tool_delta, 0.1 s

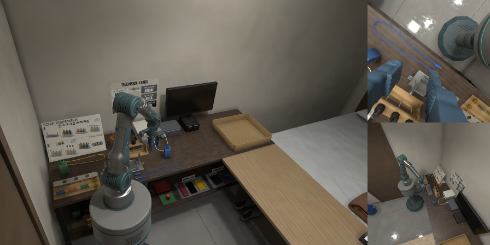R -102 1155 1263, -1 100 -3, -69 -3 -73, 44. Base. Camera 1454, 6 59 81, 99 -10 0

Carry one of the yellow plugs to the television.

R451536517498500487489 B500500500
